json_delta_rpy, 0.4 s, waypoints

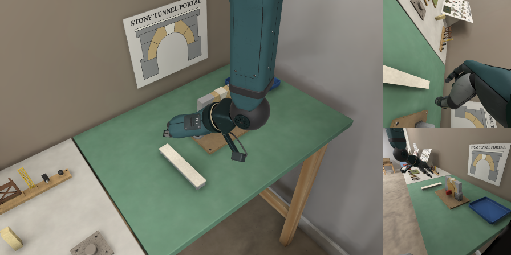R 548 -158 117, 29 -54 -79, 94 32 13, 29, tips 15 17 124, 15 77 126, 7 43 74. Base. Camera 360 356 655, 22 -69 -69, -97 -25 -5

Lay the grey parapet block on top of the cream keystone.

{"arm": {"position": {"x": 3.1, "y": 22.4, "z": -76.0}, "rotation": {"roll": -20.2, "pitch": 0.8, "yaw": 14.8}, "grip": 0.29, "thumb": {"thumb_x": 0.1, "thumb_y": 0.2, "thumb_z": 0.0}, "index": {"index_x": 0.0, "index_y": -0.6, "index_z": -0.8}, "middle": {"middle_x": 0.0, "middle_y": 0.0, "middle_z": 0.1}}, "base": {"forward": 0.2, "left": 0.0, "turn_left": 0.0}}
